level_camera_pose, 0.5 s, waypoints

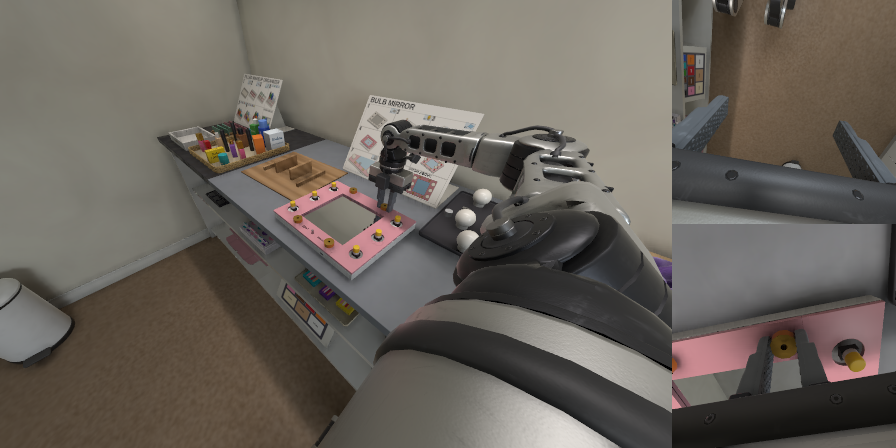R 149 387 559, 0 100 0, 71 0 -71, 24. L -320 36 -61, 0 100 0, -68 0 -74, 110. Base. Head -48 39. Camera 432, 0 63 77, 100 0 0
R537597390500600500571500429024 L420509235500600500432500426110 B500500500 E500500

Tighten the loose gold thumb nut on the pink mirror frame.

R537597390500600500546500411000
